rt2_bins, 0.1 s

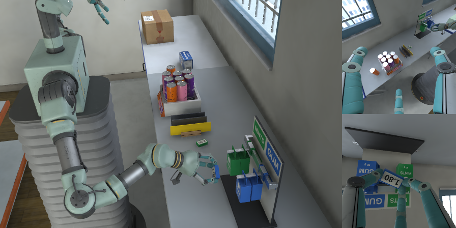R 562 -353 169, 83 17 -52, 7 91 40, 34, tips 0 -47 149, 7 13 147, -6 13 147. L 228 377 550, 70 -42 -58, -26 -90 34, 142, tips 0 82 147, 71 -41 147, -71 -41 147. Base. Camera 347 -1238 1047, 7 82 -57, 99 -11 -4

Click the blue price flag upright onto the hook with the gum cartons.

0 129 115 134 110 112 128 220 128 128 128 128 128 128 128 128 128 128 128 128 128 128 128 0 128 128 128 128 128 128 128 128 128 128 128 128
